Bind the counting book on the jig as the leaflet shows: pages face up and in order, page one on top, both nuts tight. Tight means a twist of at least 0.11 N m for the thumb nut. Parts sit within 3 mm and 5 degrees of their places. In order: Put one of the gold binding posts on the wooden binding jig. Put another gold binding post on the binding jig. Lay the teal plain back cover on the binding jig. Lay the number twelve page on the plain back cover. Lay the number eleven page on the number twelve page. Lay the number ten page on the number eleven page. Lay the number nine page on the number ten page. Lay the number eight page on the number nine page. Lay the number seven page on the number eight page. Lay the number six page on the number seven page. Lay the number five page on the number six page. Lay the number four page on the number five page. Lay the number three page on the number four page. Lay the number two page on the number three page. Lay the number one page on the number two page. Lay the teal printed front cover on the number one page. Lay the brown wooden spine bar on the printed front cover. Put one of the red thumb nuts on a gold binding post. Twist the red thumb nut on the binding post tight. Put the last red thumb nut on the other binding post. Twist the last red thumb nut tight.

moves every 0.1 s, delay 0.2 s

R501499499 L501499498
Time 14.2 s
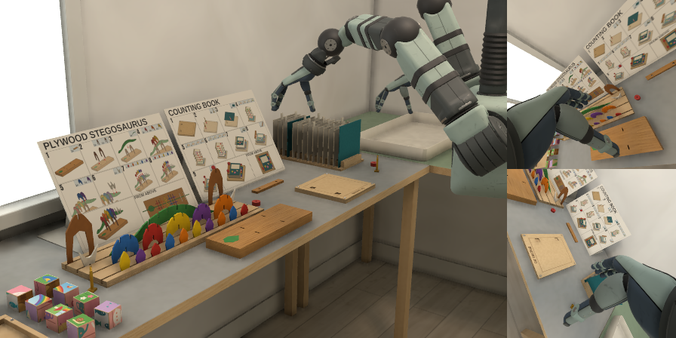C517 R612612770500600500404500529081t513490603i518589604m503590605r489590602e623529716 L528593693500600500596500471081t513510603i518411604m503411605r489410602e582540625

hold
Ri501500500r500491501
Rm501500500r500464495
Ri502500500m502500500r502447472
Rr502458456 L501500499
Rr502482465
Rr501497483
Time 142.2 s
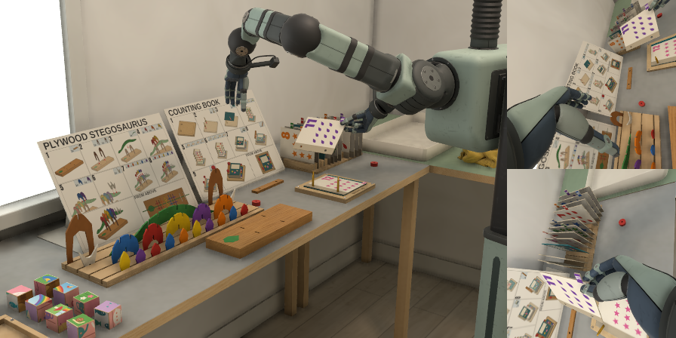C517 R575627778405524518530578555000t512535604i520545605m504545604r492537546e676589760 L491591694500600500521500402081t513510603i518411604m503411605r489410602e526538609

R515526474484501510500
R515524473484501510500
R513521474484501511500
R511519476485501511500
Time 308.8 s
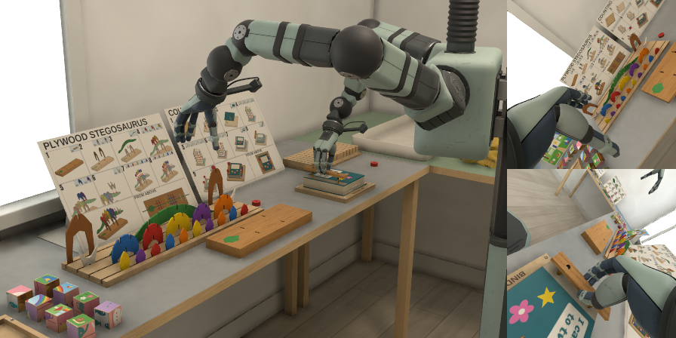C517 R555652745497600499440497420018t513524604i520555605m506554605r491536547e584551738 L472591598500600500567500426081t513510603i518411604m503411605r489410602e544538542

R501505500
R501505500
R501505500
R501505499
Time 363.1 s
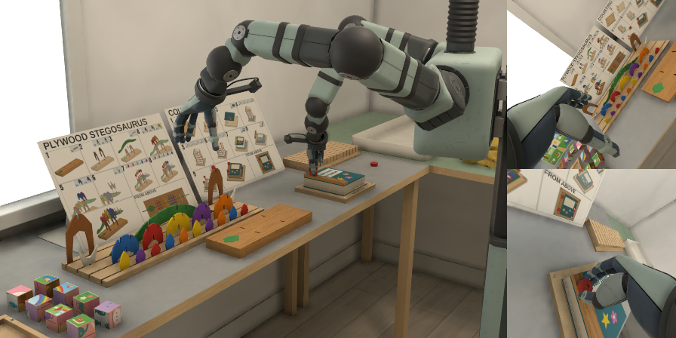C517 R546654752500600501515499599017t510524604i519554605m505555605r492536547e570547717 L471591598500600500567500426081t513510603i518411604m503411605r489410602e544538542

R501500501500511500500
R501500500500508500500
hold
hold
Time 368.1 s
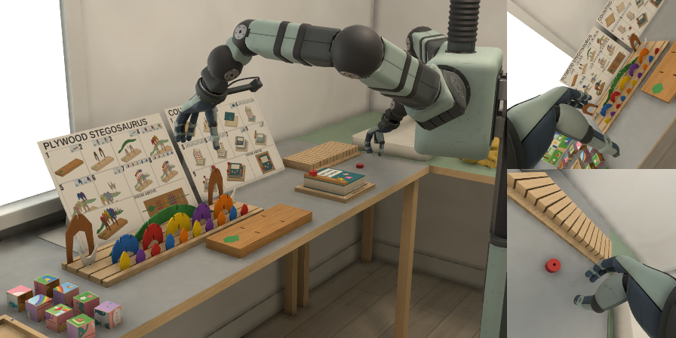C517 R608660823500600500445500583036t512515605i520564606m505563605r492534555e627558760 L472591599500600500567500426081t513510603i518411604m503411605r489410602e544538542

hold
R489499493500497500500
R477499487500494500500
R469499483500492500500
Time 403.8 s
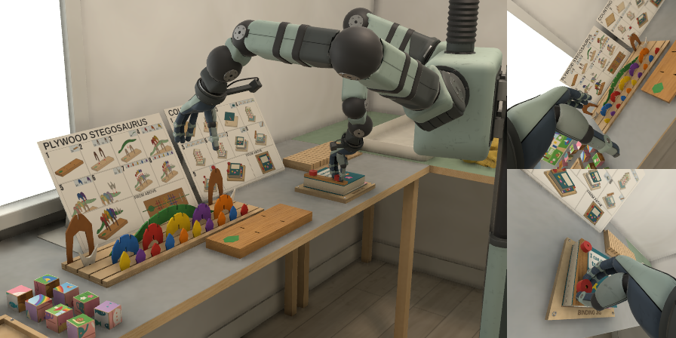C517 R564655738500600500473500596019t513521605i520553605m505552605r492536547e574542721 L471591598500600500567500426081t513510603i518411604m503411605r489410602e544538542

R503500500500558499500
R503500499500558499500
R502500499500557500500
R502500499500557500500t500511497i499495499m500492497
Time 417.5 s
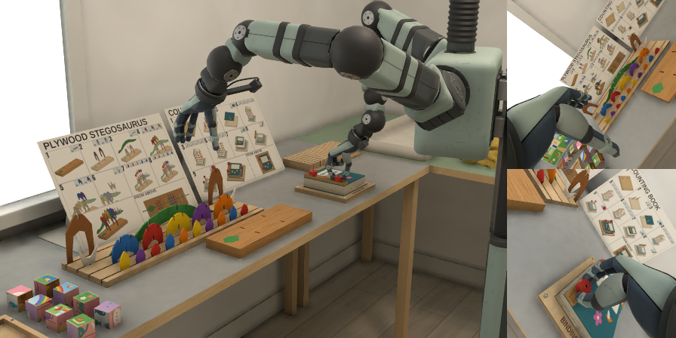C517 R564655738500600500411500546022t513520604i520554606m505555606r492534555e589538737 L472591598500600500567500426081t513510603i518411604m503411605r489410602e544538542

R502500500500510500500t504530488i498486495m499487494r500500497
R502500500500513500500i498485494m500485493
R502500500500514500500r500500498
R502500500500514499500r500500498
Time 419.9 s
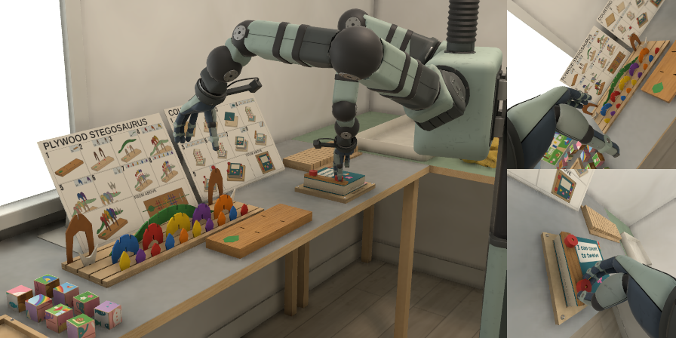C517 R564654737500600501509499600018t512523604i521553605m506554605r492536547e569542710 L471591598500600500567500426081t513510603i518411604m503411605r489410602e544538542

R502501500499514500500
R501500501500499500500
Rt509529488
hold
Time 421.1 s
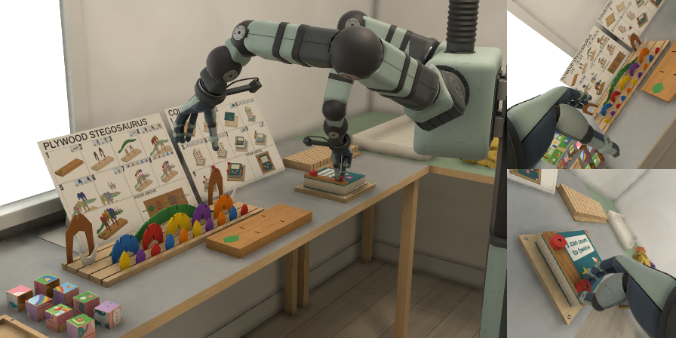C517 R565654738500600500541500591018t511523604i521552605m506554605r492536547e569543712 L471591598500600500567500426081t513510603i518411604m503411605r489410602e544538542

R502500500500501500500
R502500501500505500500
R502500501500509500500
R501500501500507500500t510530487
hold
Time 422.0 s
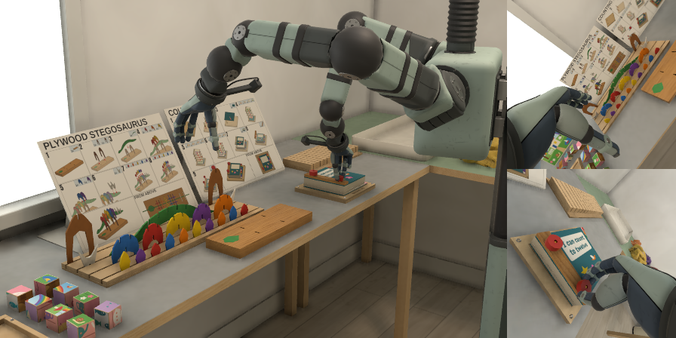C517 R565654738500600500549500587017t512523604i521552605m506554605r492536547e569544712 L471591598500600500567500426081t513510603i518411604m503411605r489410602e544538542

hold
Rt511530487m498484493
hold
Rt508523492i497490497m498488495
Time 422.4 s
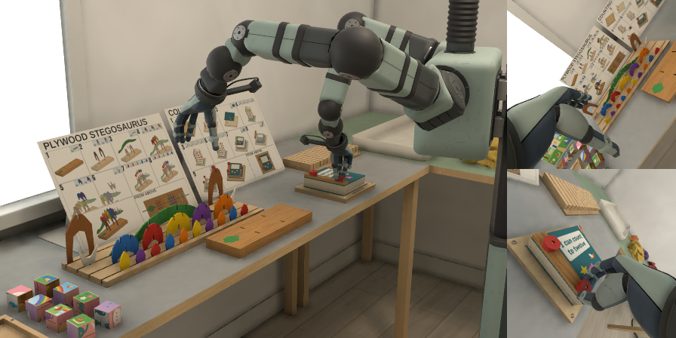C517 R565654737500600500554500584017t512523604i521552605m507554605r492536547e569544713 L471591598500600500567500426081t513510603i518411604m503411605r489410602e544538542

Rt501508498i499496499m500496498
Rt498500500i501500500m501501500
Rt498499500i501500500m501501500
Ri500501500m501501500
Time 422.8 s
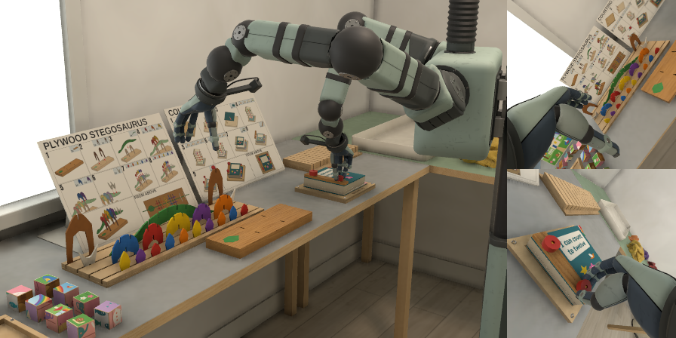C517 R565654737500600500554500584018t514523604i521553605m505554605r492536547e569544713 L471591598500600500567500426081t513510603i518411604m503411605r489410602e544538542

R501500501t500500499m500501500
Rt500498500i499503500m500503500
Rt500495500i500508500m500506500r500499502
Rt500495500i499509500m499506500r500499504
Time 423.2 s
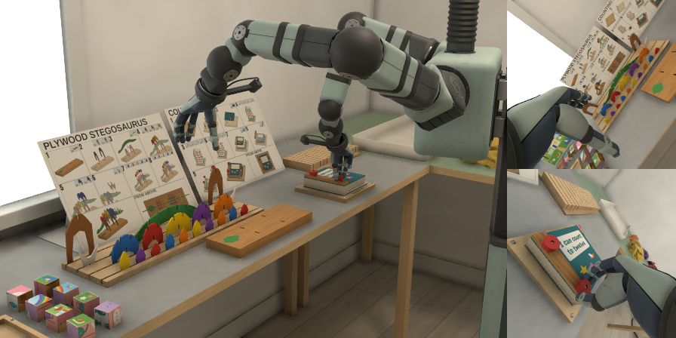C517 R565654737500600500554500584022t512520604i522554605m507556605r492536547e569544713 L472591598500600500567500426081t513510603i518411604m503411605r489410602e544538542

Rt500497500i499505500r500499504
Rt501500500r500499505
Rt500501500r500499504
Rr500499504
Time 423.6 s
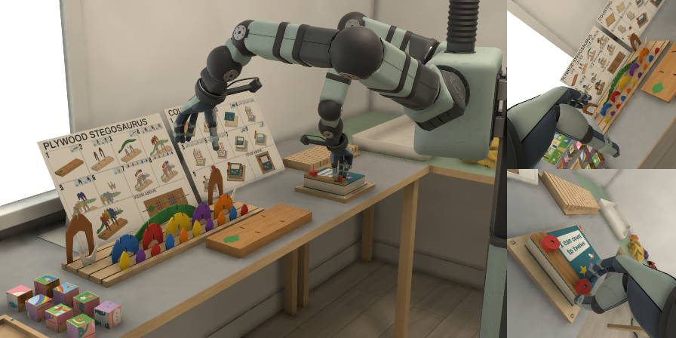C517 R565655738500600500554500584034t512516604i521562605m506562605r492535550e569544713 L472591598500600500567500426081t513510603i518411604m503411605r489410602e544538542

Rr500500502
hold
hold
R501488500t500496500i500504500m500504500
R502477503500499500500t500493500i500507500m500507500
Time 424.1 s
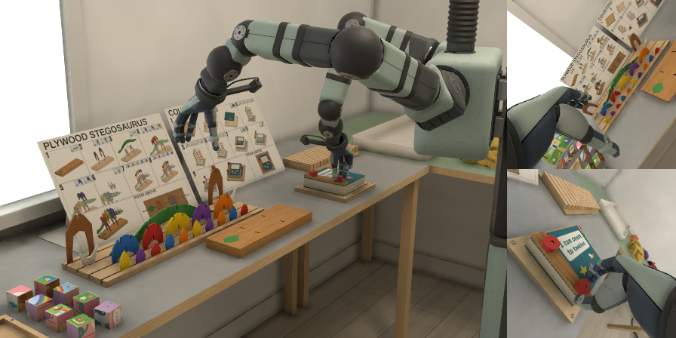C517 R565655738500600500554500584034t512516604i520562605m506562605r492534555e569544713 L471591598500600500567500426081t513510603i518411604m503411605r489410602e544538542

R505476513499495499500t500490500i500510500m500510500
R509481526498490499500t500489500i500511500m500510500
R512490537497486499500t500488500i500511500m500511500
R514497544497484499500t500488500i500511500m500511500
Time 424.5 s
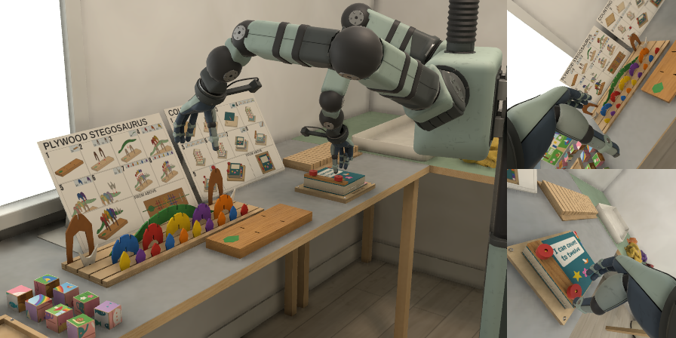C517 R565648739500600500552500585043t512512604i520568605m506568605r492534555e573537714 L471591598500600500567500426081t513510603i518411604m503411605r489410602e544538542

R515501547498482499500t500489500i500510500m500511500
R515502546499482499500t501491499m500510500
R517502546499482500500i500505499
R517501546499481500500
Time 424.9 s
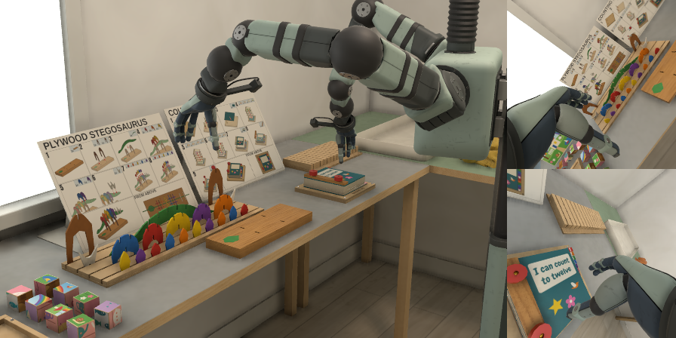C517 R571645758503600496529503596076t512495604i520584605m506583606r492534555e581533724 L472591598500600500567500426081t513510603i518411604m503411605r489410602e544538542

R517502545500481501500
R518503545500481501500
R518503543500482501500
R519503541501482502500
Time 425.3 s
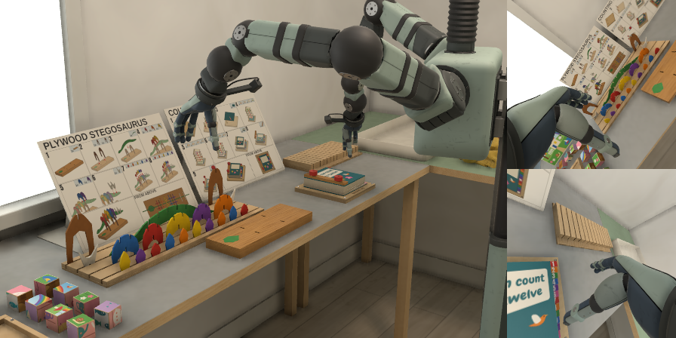C517 R578646778504600496502504600081t513490603i520589604m506590606r492534555e592533737 L472591598500600500567500426081t513510603i518411604m503411605r489410602e544538542

R519503540501481502500
R519503538501481502500
R520503537501482502500
R520504535501482502500
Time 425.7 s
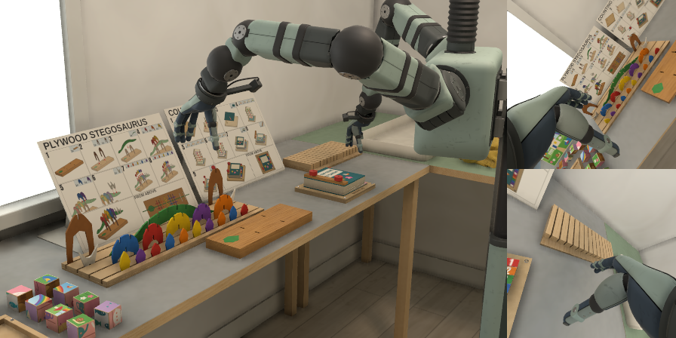C517 R587648796503600498474503597081t513490603i520589604m506590606r492534555e606535747 L472591598500600500567500426081t513510603i518411604m503411605r489410602e544538542

R520504532500481502500
R520503529500482502500
R517502522501486502500
R512501514501490502500
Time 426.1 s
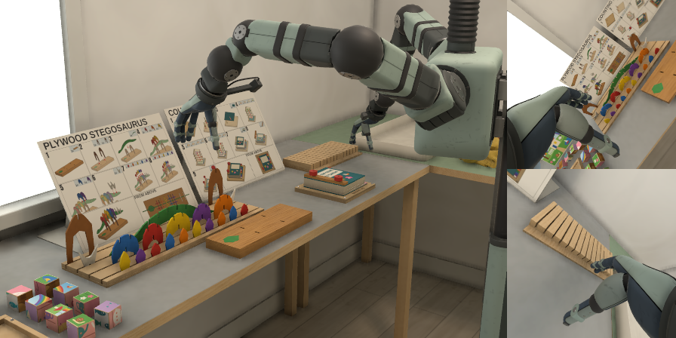C517 R595650812502600499448502586081t513490603i520589604m506590606r492534555e618543755 L472591598500600500567500426081t513510603i518411604m503411605r489410602e544538542

R507500507
R502499501500498500500
hold
hold
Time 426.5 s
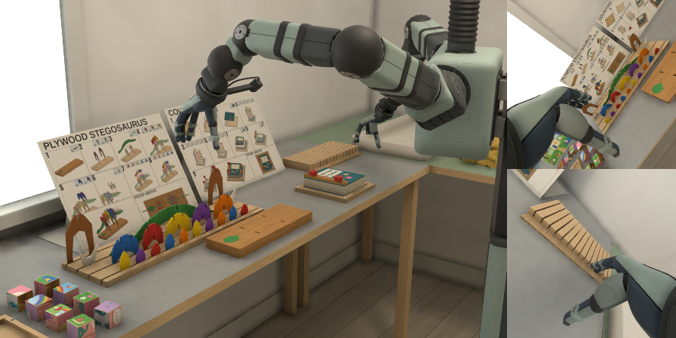C517 R601651819500600500435500576081t513490603i520589604m506590606r492534555e625549758 L472591599500600500567500426081t513510603i518411604m503411605r489410602e544538542

hold
hold
R500499499
R499499499
hold
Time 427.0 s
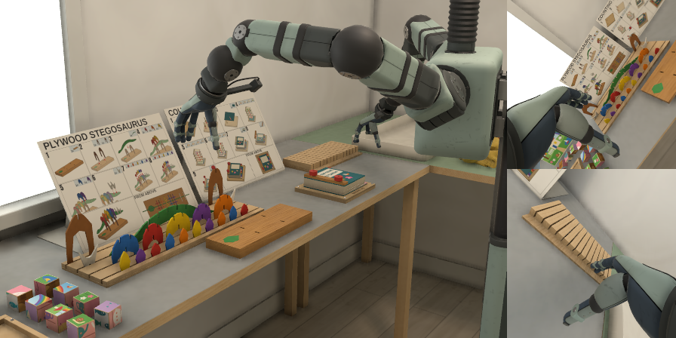C517 R601651819500600500435500576081t513490603i520589604m506590606r492534555e625549758 L472591598500600500567500426081t513510603i518411604m503411605r489410602e544538542

hold
hold
B501497502
B504487509
B507472519
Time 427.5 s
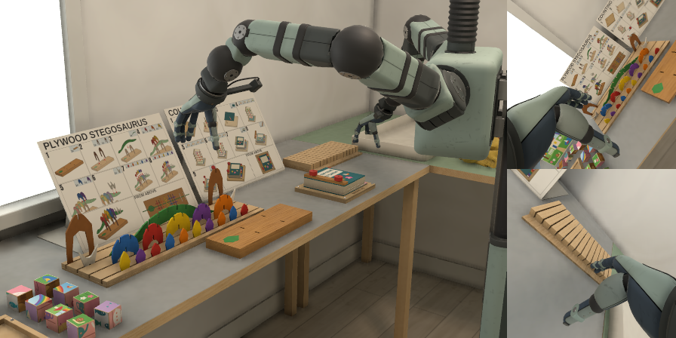C517 R600651819500600500435500576081t513490603i520589604m506590606r492534555e624549758 L472591598500600500567500426081t513510603i518411604m503411605r489410602e544538542

B511460528
B514453533
B515449534
B514450534
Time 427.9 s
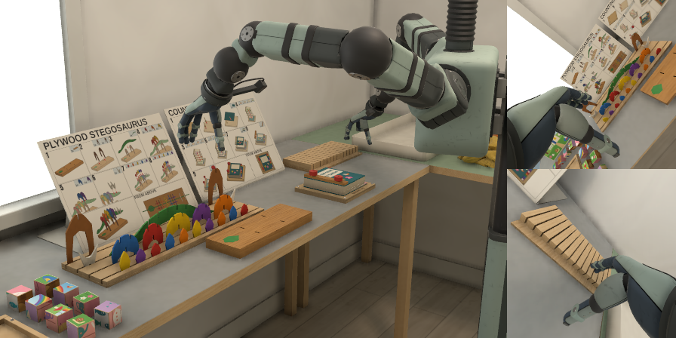C517 R592650827500600500431500572081t513490603i520589604m506590606r492534555e619550769 L475591600500600500571500430081t513510603i518411604m503411605r489410602e550538549

B512457530
B509469523
B506481514
hold
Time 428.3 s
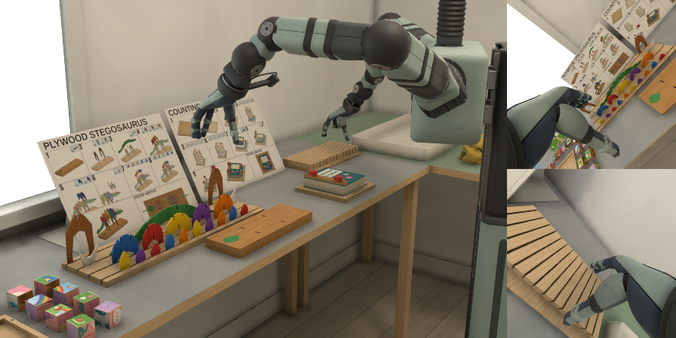C517 R575652846500600499424501565081t513490603i520589604m506590606r492534555e608549789 L481591609500600499578500437081t513510603i518411604m503411605r489410602e561538563

hold
hold
hold
hold
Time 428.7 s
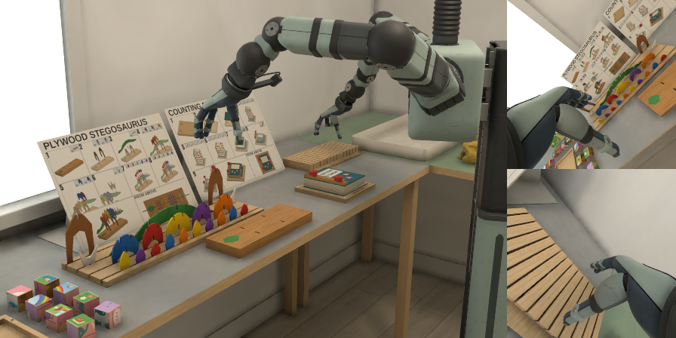C517 R570651849500600500422500563081t513490603i520589604m506590606r492534555e604549793 L482591609500600500579500439081t513510603i518411604m503411605r489410602e564538566

hold
hold
hold
hold
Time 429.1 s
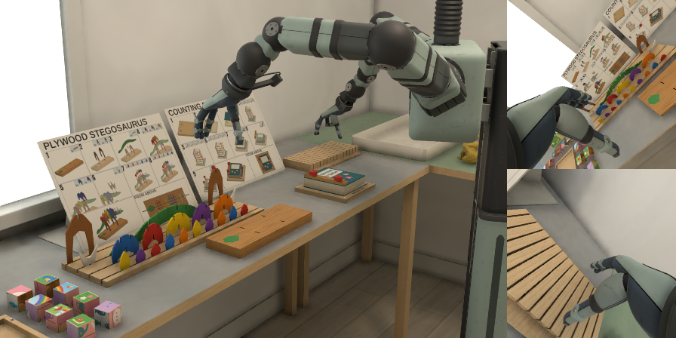C517 R570651848500600500422500563081t513490603i520589604m506590606r492534555e604549793 L482591609500600500579500439081t513510603i518411604m503411605r489410602e564538566

Rt500499500i499501500
Rt500495498i499506497m499503498r500500503
Rt499488494i499513493m499510494r499504520
Rt500484490i498517490m498515491r497532540
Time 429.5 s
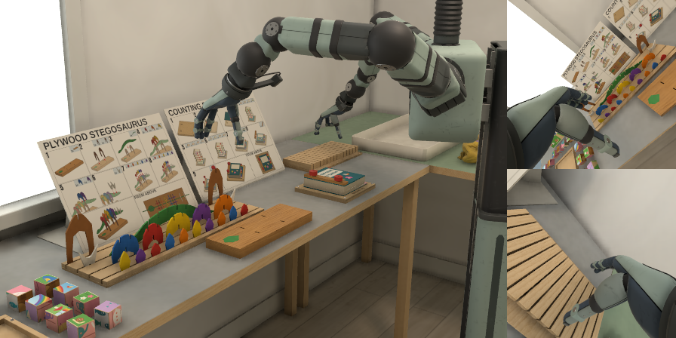C517 R570651848500600500422500563081t513490603i520589604m506590606r492534555e604549793 L482591609500600500579500439081t513510603i518411604m503411605r489410602e564538567

Rt500485489i498516489m499514490r495563533
Rt500490491i499512490m499510492r498570510
Ri500507493m499507494r501546492
Ri500506494
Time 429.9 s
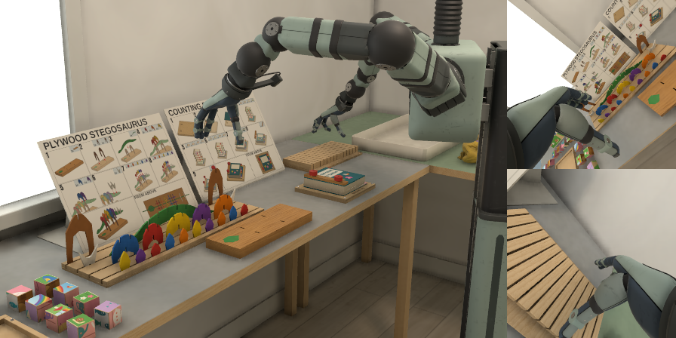C517 R570651849500600500422500563081t513474594i518603597m504604597r488563596e604549793 L482591609500600500579500439081t513510603i518411604m503411605r489410602e564538567

Ri500504495m500502498r501507495
Ri500501498
R501502499r500502499
R501510500
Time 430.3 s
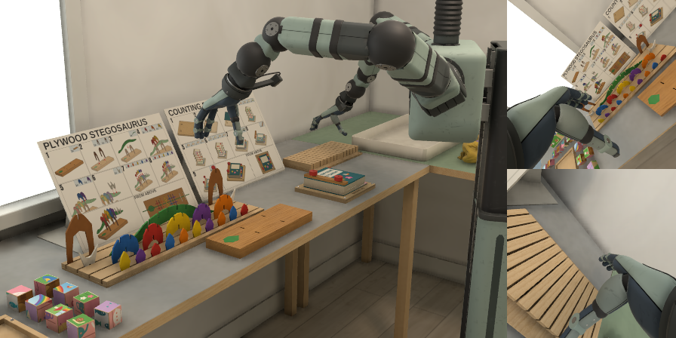C517 R570651849500600500422500563081t513469589i518611590m503610591r489609588e604549793 L482591609500600500579500439081t513510603i518411604m503411605r489410602e564538567

R502518500
R502522500500501500500
R501522500
R502519499
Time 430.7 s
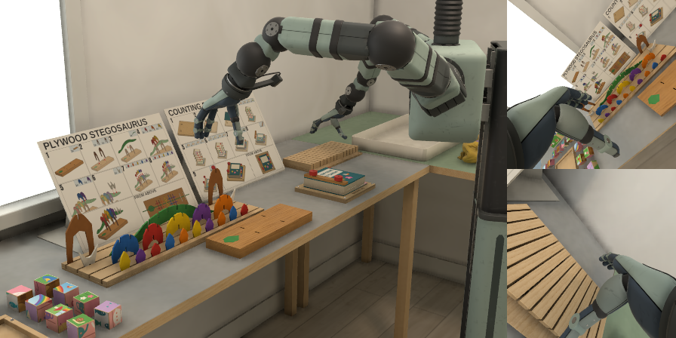C517 R570655849500600500422500563081t513469589i518610590m503611591r489611587e604553794 L482591609500600500579500439081t513510603i518411604m503411605r489410602e564538567

R502513499
R501505499
hold
hold
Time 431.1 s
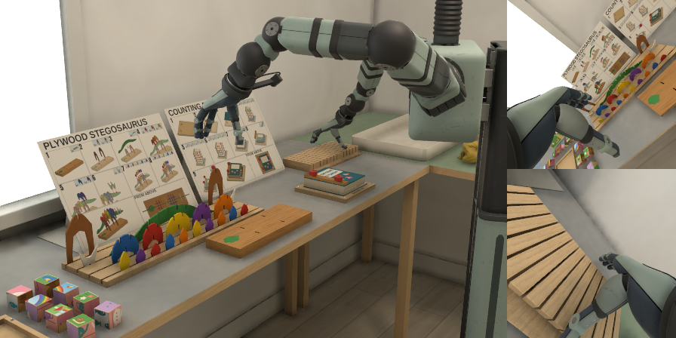C517 R571664849500600500423500564081t513469589i518610590m503611591r489611587e604561795 L482591609500600500579500439081t513510603i518411604m503411605r489410602e564538567

hold
R501501499
R501504499
R501505499500501501500
R501504499
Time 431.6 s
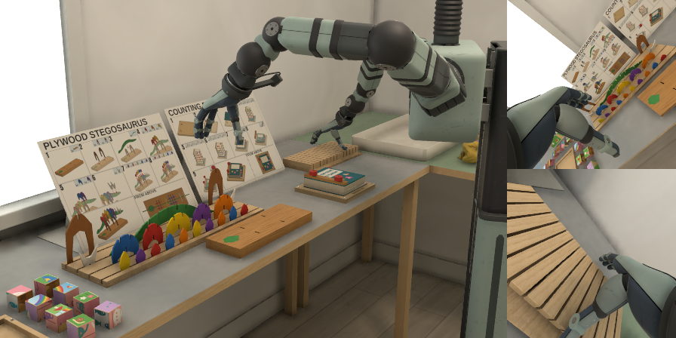C517 R570664849500600500423500564081t513469589i518610590m503611591r489611587e604561795 L482591609500600500579500439081t513510603i518411604m503411605r489410602e564538566

R501504499
R501505499
R501505499
R501505499
